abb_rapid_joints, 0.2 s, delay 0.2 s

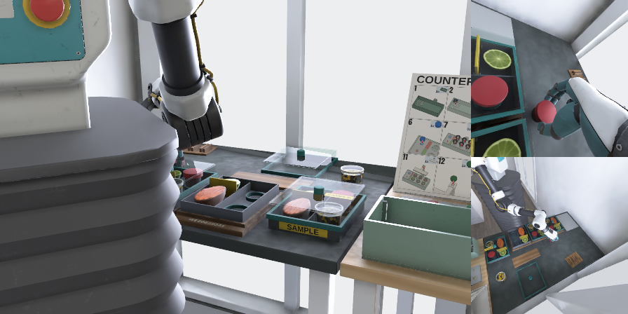R joints 24 17 72 19 -59 -6, 569 -361 45, 0 0 -100, 100 -1 0, 42, tips 15 17 125, 24 74 126, 7 74 126, -10 40 66, -22 39 59. Torso joints 392. Base. Camera -701 4 439, 88 -37 -28, -39 -92 -2
MoveAbsJ [24.0,16.8,71.9,18.9,-58.8,-5.7], vmax, fine, tool0;
g_MoveTo 41.9;
Set_thumb [14.7,16.9,124.7];
Set_index [23.9,73.7,125.7];
Set_middle [6.6,73.8,125.5];
Set_ring [-9.9,40.0,65.8];
Set_little [-21.6,39.1,59.3];
Set_torso [391.5];
Set_base [0.0,0.0,0.0];

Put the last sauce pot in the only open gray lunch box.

MoveAbsJ [23.9,16.7,72.6,18.1,-59.4,-4.2], vmax, fine, tool0;
g_MoveTo 26.1;
Set_thumb [15.8,30.5,122.1];
Set_index [22.7,68.6,124.4];
Set_middle [6.0,68.4,123.1];
Set_ring [-9.9,40.4,61.7];
Set_little [-20.4,40.1,55.8];
